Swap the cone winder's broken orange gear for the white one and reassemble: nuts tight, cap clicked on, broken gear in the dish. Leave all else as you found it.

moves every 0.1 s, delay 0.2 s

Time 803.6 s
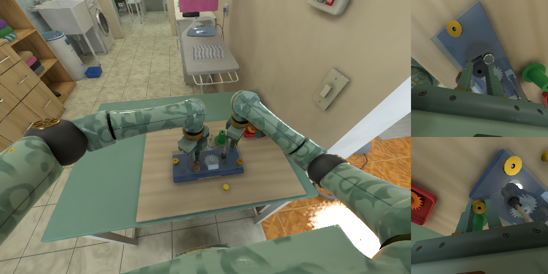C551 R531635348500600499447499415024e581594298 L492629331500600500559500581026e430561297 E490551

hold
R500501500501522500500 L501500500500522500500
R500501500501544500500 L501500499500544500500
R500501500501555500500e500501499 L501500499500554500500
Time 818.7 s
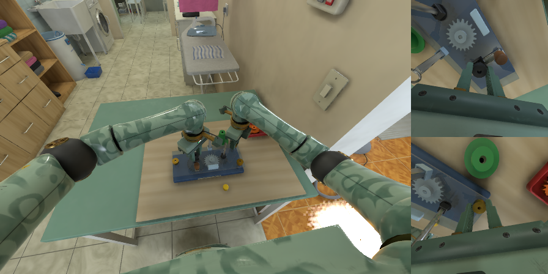C551 R532635348500600499573501568024e583591299 L492629332500600501423501436027e430572293 E490551

R499500501501555501500 L500501498499555500500
R499500501501555501500 L500501498499555500500
R500500501501542501500 L500501498499542500500
R500500501501520500500 L500501498499520500500
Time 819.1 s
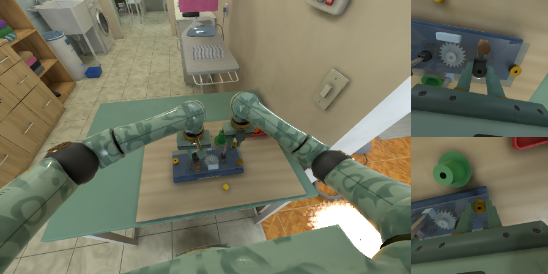C551 R531635348500600499600500496024e584591300 L491629332500600501401500510027e431574292 E490551

hold
hold
R500500500500500500500 L500500500500500500500
hold
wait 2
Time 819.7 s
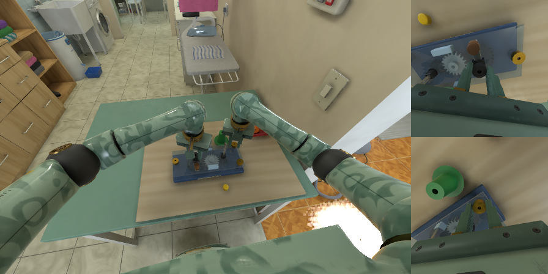C551 R531635348500600499598500478024e584590300 L491629332500600501404500528027e431575292 E490551

hold
R500500500500500500510 L500500500500500500510
R500500500500500500509 L500500500500500500509
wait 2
R500499499501489500500 L500499498499490500500
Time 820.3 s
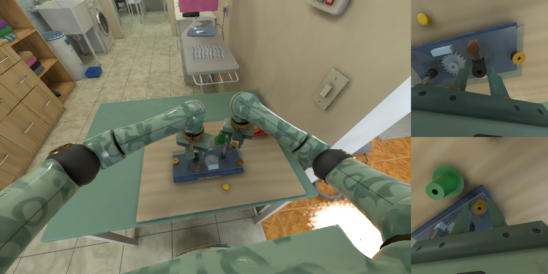C551 R531636348500600499598500478033e584590300 L491629332500600501404500528036e431575292 E490551

R500499500501469500500 L500500498499469500500
R500499500501452500500 L501500499500452501500
R500499500500446500500e498502499 L500500499500446501500
R500500500500445499500 L500499499500445501500
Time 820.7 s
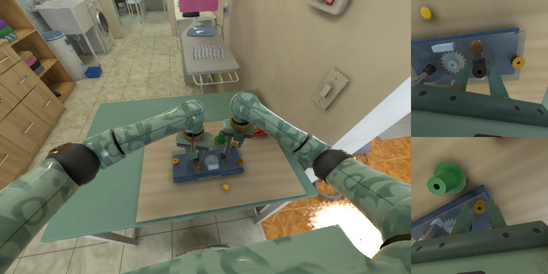C551 R531635348500600500600500507033e584590300 L491629331500600500400500499036e431573293 E490551

R500500500500445499500 L500499500500445501500
R500500500500445499500 L500499500500445500500
R500500499500445500500e498503498 L500500500500445500500
R500499499500446500500 L500500500501445501500
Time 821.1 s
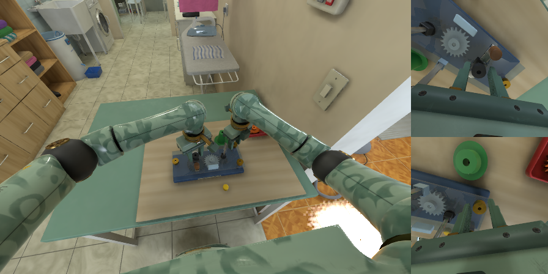C551 R531635348500600500565500576033e584591299 L492629331500600500430500429036e430571294 E490551

R500499499500445499500 L500499500500445501500
R501499500501445499500 L500499500500445501500
R500500500500445499500e498503498 L499500500500445501500e499497501
R500500500500445499500 L500500500500445501500
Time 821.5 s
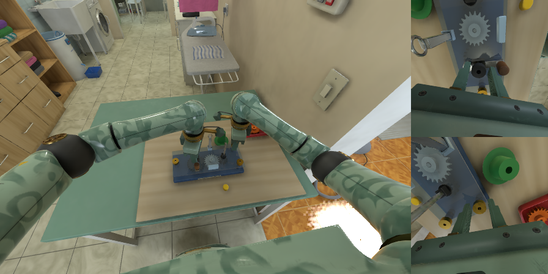C551 R531635348500600500492500600033e584591299 L492629331500600500502500400036e430568295 E490551

R500500499500445500500 L500499500500445500500
R500499500500445500500 L500499500501445500500
R500499500500446500500e498502499 L500499499501445501500
R500499500500445499500 L500499500500445501500
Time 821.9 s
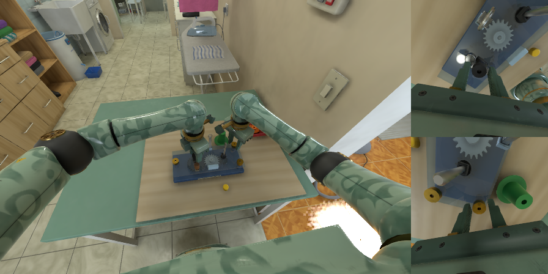C551 R532635348500600500423500564033e583592299 L492629331500600500573500432036e430566296 E490551

R500500499501445499500 L500499500500446500500
R500500499501445500500 L500499500500445500500
R500500499500445500500e498503498 L500500499500445500500
R500499500500445499500 L500500500501445500500
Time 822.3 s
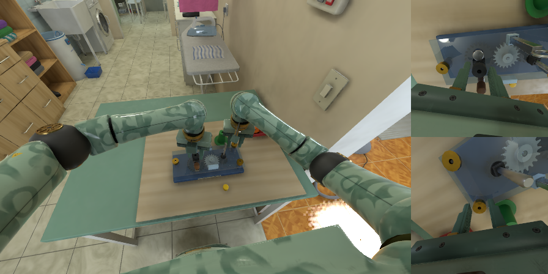C551 R531635348500600500400500490033e583592298 L492629332500600500600500503036e430563297 E490551

R500499500500445499500 L500499500501445501500
R500499499500455500500 L500499500500455500500
R500500499500476500500 L500499500500476500500
hold
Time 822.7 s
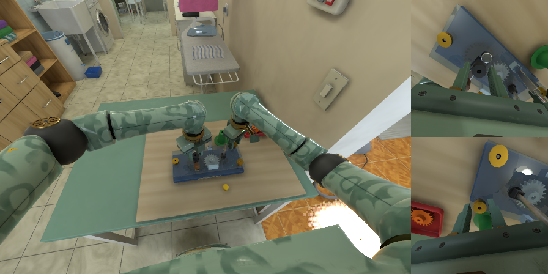C551 R532635348500600500436500423033e583592298 L492629332499600500568500573036e430559298 E490551

hold
R500499500500500500500 L500499499500500500500
hold
hold
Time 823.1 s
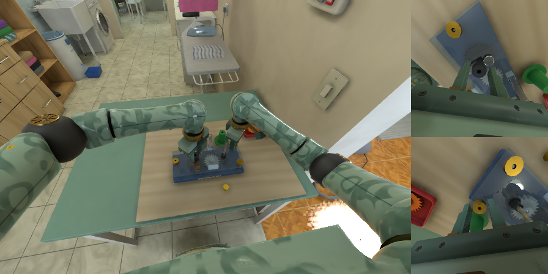C551 R532635348500600500447500415033e582593298 L491629331500600500558500581036e430559298 E490551

R500500499500500500466 L500500500500500500464
hold
hold
hold
R500500500500510500500 L501500500500510500500
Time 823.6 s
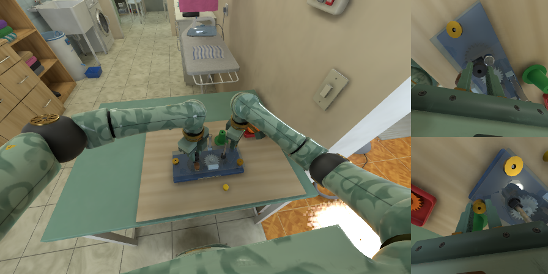C551 R531635348500600500447500415024e583592298 L491629332500600500558500581026e430559298 E490551

R500500500500531500500e498501499 L501500500500531500500
R500500500500548500500 L501500500500548499500
R500500500500554501500 L501500500499555499500
R500500500500554501500e501500500 L501500500499555499500
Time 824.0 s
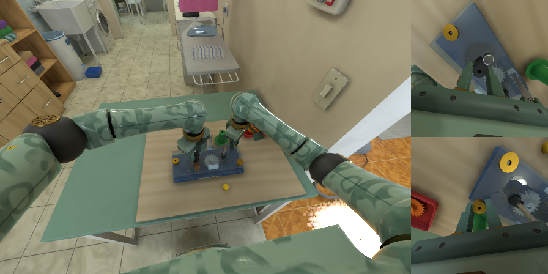C551 R531635348500600500432500427024e582593298 L491629332499600500572500569026e430560298 E490551

R500500500500555501500 L501500500499555499500
R500500500500555501500 L501500499499555499500
R500500500500555501500e501500500 L501500499500555499500
R500500500500556501500 L501500499499555499500
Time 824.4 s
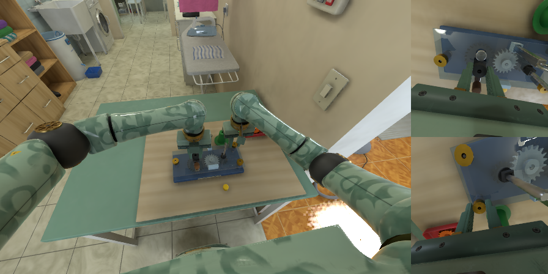C551 R532635348501600500400501506024e583592299 L492629332500600500599500487026e430564296 E490551

R500500500500555501500 L502500499499555499500
R500500500501555501500e501500499 L502501499499555499500
R500500500501555501500 L502501499499555499500
R500500500501555501500 L501501498499555499500
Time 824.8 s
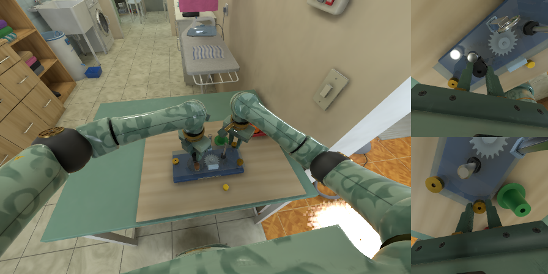C551 R532635348501600499435501576024e583591299 L492629332500600501561501420026e430567295 E490551

R499500500501555501500e501501499 L501501498499555499500
R499500500501555501500 L501501498498555499500
R499500500501555501500 L501501498498555499500
R500500500501555501500 L501501498498555499500
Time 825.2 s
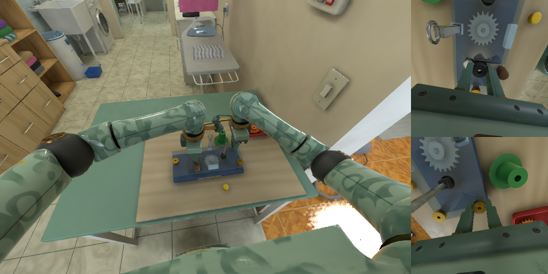C551 R532635348501600499498501600024e583591299 L492629332500600501496501400026e430569295 E490551

R500500500501555501500e501501498 L501501498498556499500
R500500500501555501500 L501501498499556500500
R500500500501555501500 L501501498499555500500
R500500500501555501500 L501501498499555500500
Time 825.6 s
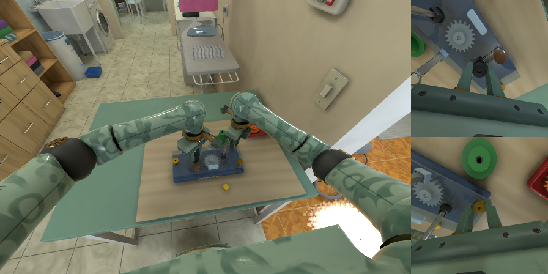C551 R532636348500600499577500564024e584591299 L492629332500600500419501441026e431572293 E490551

R500500500501555501500e500501499 L501501498499555500500
R500500500501545501500 L501501498499545500500
R500500500501525501500 L501501498499525500500
hold
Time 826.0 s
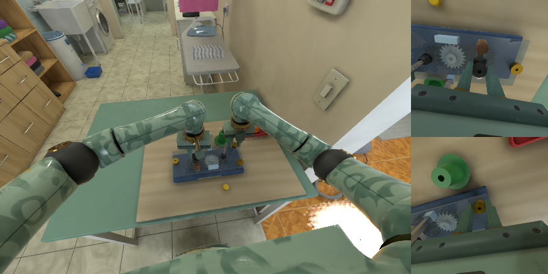C551 R532636348500600500600500491024e584591299 L492629332500600501401500515026e431574292 E490551

hold
L500500500500500500500
hold
hold
hold
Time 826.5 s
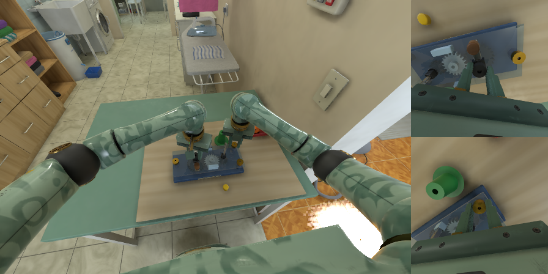C551 R532636348500600500598500478024e584590300 L491629332500600501404500528026e431574292 E490551

R500500500500500500510 L500500500500500500510
R500500500500500500509
R499499500500499501500 L500500499500499500500
R499499500500484501500 L501499498499483500500
R500499499500463500500 L501500498499462500500
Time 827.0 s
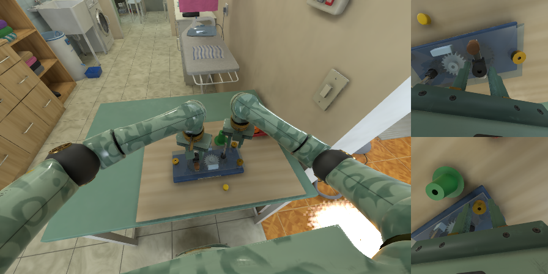C551 R531636348500600500598500479033e584590299 L491630332500600501404500528036e431574292 E490551

R500500499500449499500 L501500499500449501500
R500500500500446499500e498502499 L499500499500446501500
R500499500500445500500 L500500500500445501500
R500499499500445500500 L500500500500445501500
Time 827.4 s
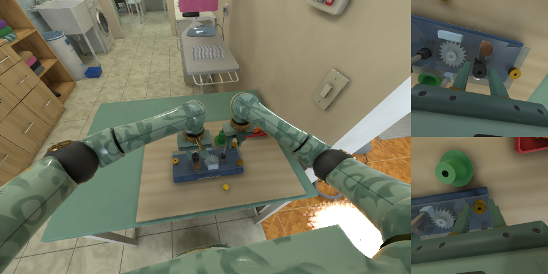C551 R531636348500600500591500541033e584591299 L492630331500600500406500465036e431572293 E490551

R501500499500445499500 L500499500500445501500
R500500500501445499500e498503498 L500499500500445500500
R500499500500445500500 L499499500501445500500
R500499499500445500500 L500500499501446501500
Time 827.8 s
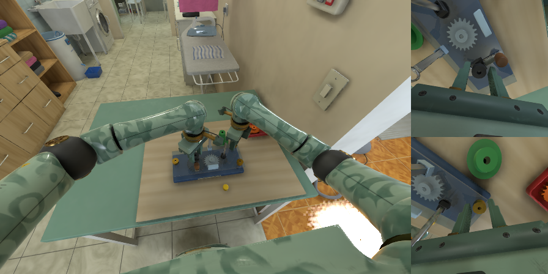C551 R531636348500600500535500594033e584591299 L492630331500600500460500408036e430570294 E490551

R501499500500445499500e498502499 L500499500500445501500
R500500500501445499500 L500499500500445500500
R499500500500445499500 L499500500500445500500
R500500499500445499500 L500500500500445501500
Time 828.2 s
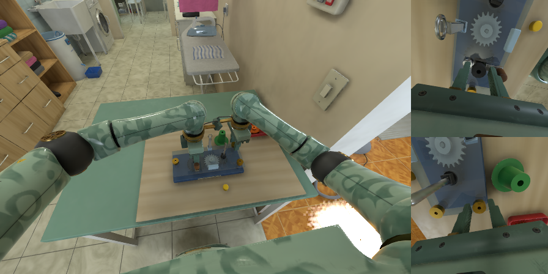C551 R531636348500600500467500594033e583591299 L492630332500600500527500404036e430568295 E490551

R500499499500445500500 L501499500500445501500e501496501
R501500499500446500500 L500499500500445500500
R500499500500446500500e498503498 L499499500500445500500
R500500500500445499500 L499499500500445501500
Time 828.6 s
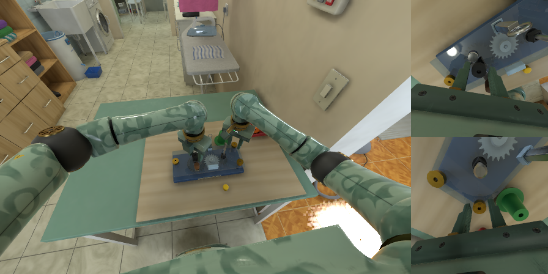C551 R531636348500600500406500533033e583592299 L492630332500600500592500461036e430565296 E490551

R500500500500445499500 L500499500501445501500
R500499500500445500500 L501499499501446500500
R500499500500445500500e499502498 L500500499500445500500
R500499499500446500500 L500500500500446500500
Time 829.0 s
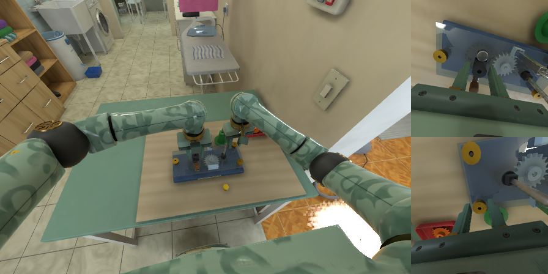C551 R531636348500600500410500456033e583592299 L492630332500600501592500538036e430562297 E490551

R499500499500461500500 L500499500500461500500
R500500499500482500500 L500499500500482500500
hold
hold
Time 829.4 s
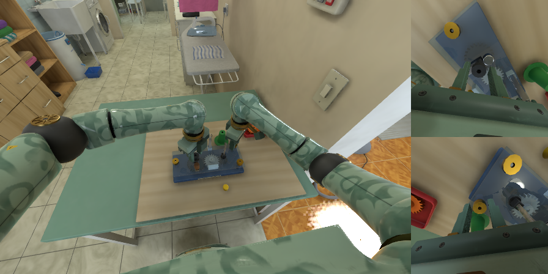C551 R531636348500600500446500416033e582593298 L491630332500600500559500581036e430559298 E490551

R500499500500500500467 L500499499500500500464
hold
hold
hold
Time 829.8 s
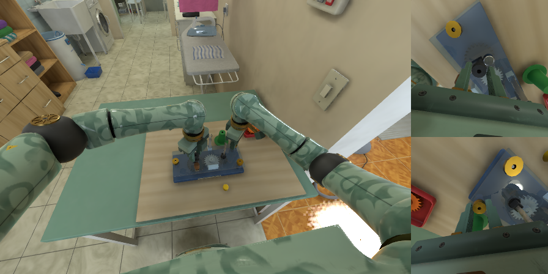C551 R531636348500600500447500415025e582593298 L491630331500600500558500581027e430559298 E490551

R500499500501501500500 L501500500500501500500
R500499500501516500500 L501500500500516500500
R500500500500537500500 L501500500500537500500
R500500500500551500500e499501499 L501500500500551499500
R500499500501554500500 L501500500500555499500
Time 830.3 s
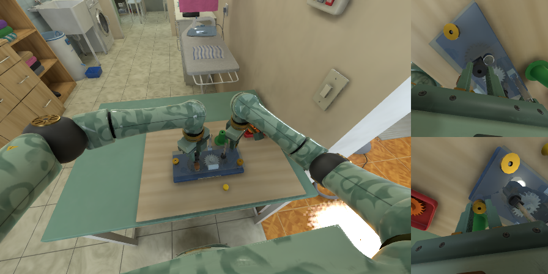C551 R532636348500600500428500431024e583592299 L491630332500600500576500565027e430560298 E490551

R500499500501555501500 L501500500500556499500
R500500500500555501500 L501500500500556499500
R500500500500555501500e500500500 L501500500500556499500
R500500500500555501500 L502500499499556499500
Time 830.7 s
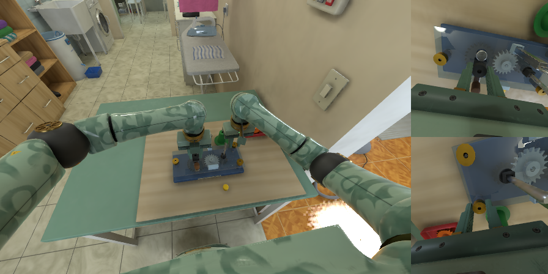C551 R532636348500600500400500503024e583592299 L491630332500600501600500492027e430564297 E490551

R500500500500555501500 L502500499499555499500
R500500500500555501500e500500500 L502500499499555499500
R500500500501555501500 L502500499499555499500
R500500500501555501500 L502500499499556499500
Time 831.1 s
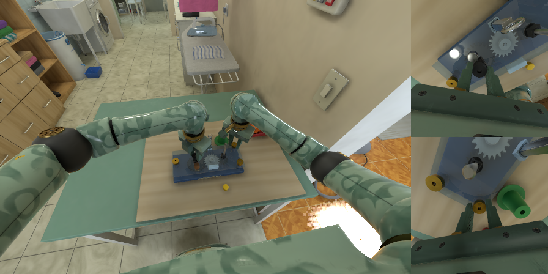C551 R532636348501600499432501573024e583592299 L492630332500600501564501423027e430566296 E490551

R500500500501555501500 L502500498499556499500
R500499500501555501500e501501499 L502501498498555499500
R500499500501555501500 L502501498498556499500
R500499500501555501500 L501501498498556499500
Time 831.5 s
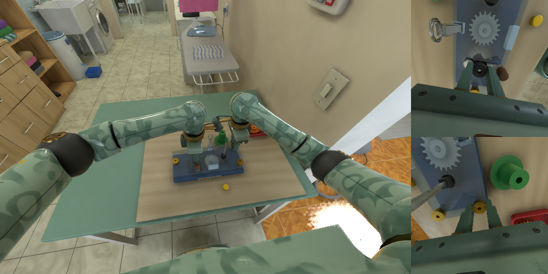C551 R532636348501600499495501600024e583591299 L492630332500600501500501400027e430568295 E490551

R500500500501555501500e501501499 L501501498498556499500
R500500500501555501500 L501501498498556499500
R500500500501555501500 L501501497499555499500
R500499500501555501500 L501501497499556499500
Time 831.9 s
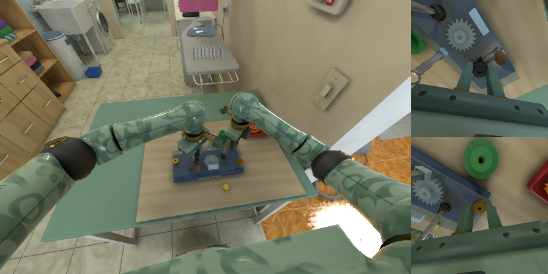C551 R532636348500600499567500574024e584591299 L492630332500600501429500430027e430571294 E490551

R500499500501555501500e500500499 L501501497498556500500
R500500500501554501500 L501501497498555500500
R500499500500539501500 L501501497499539500500
R500499500500518500500 L501501497499519500500
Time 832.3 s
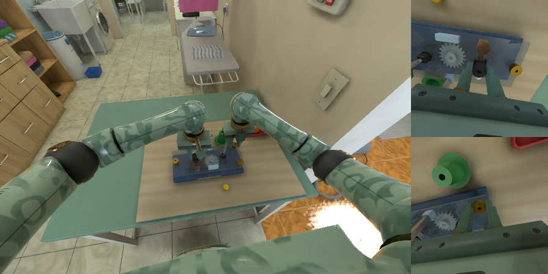C551 R532636348500600500600500494024e584591299 L491630332500600500401500511027e431574293 E490551

hold
hold
L500499499500500500500
hold
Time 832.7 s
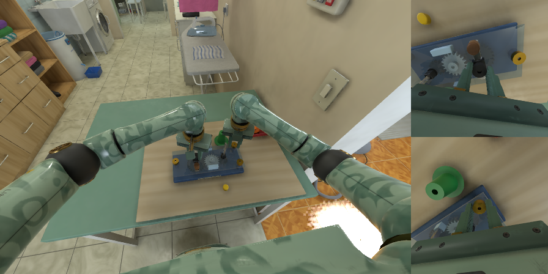C551 R531636348500600500598500479024e584590299 L491630332500600501404500527027e431574292 E490551

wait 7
R500499500501500500510 L500499499500500500510
R500499500501500500509 L500499499500500500509
hold
hold
R500500499500491500500 L500500500499492500500
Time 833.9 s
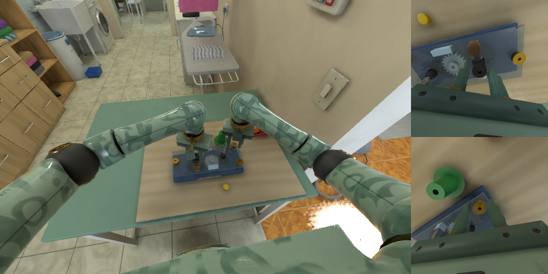C551 R531636349500600501598500478033e584590300 L491630332500600501404500527036e431574292 E490551

R500500499499471500500 L500501499499471500500
R500500499499454500500 L501501498500453501500
R499500500500446500500 L500500499500446501500
R500499500501445499500e498503498 L500499500500445500500
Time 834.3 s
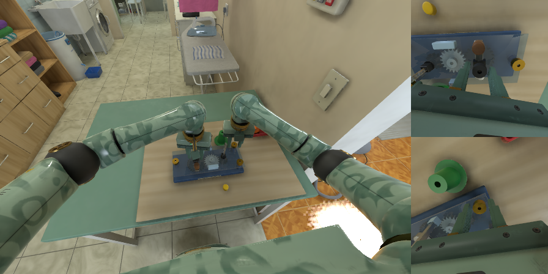C551 R531636348500600500600500505033e584590299 L491630331500600500400500501036e431574293 E490551

R500499500501445499500 L500499500500445501500
R500500499500445499500 L500500499500445501500
R500500499500445500500 L500500500500445501500
R500499500500445500500e498502499 L500499500501445501500
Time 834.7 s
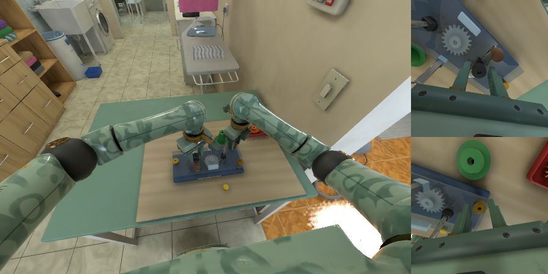C551 R531636348500600500559500581033e584591299 L492630331500600500436500423036e431571294 E490551

R500499500500445499500 L500499500501445501500
R500500499500445499500 L500500500500445500500
R500500499500445499500 L499499500500445500500
R500500500500445499500e498502499 L499499500500445500500
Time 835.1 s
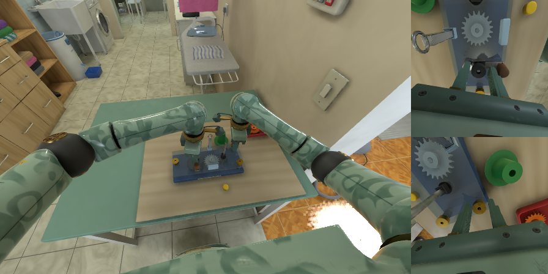C551 R531636348500600500484500599033e584591299 L492630331500600500510500401036e430568295 E490551

R500499500500445500500 L500499500500445501500
R500499499500446500500 L500499500500445501500
R501499500501445500500 L500499500500445501500e500497501
R501500500501445499500 L500500500501446500500
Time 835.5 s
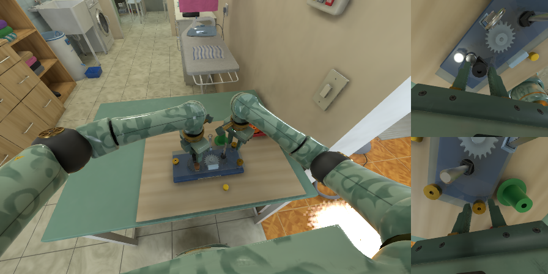C551 R531636348500600499424500565033e583592299 L492630332500600500572500430036e430566296 E490551

R500500500500445499500e497503498 L500500500501445500500
R499499500500445499500 L500499500500445500500
R499500499500445500500 L500499500500445500500
R500499499500445500500 L500500499500445501500
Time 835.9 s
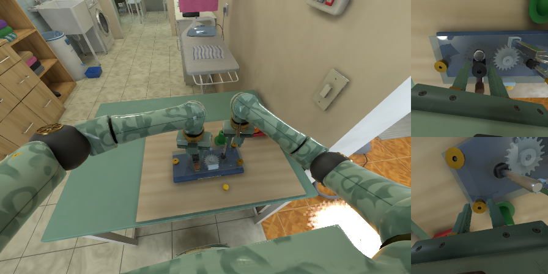C551 R531636349500600500402500482033e583592299 L492630332500600500599500512036e430563297 E490551

R500499499500445500500e499502499 L500499499500445501500
R500499500500454500500 L500499500500454500500
R500500500500474500500 L500499500501474500500
hold
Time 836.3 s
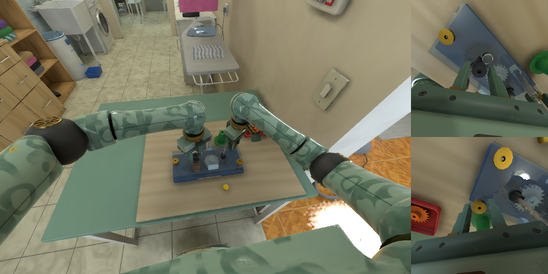C551 R531636348500600500440500420033e582592298 L491630332500600500565500576036e430560298 E490551

L500500499500499500500
hold
R500500499500500500466 L500499499500500500464
hold
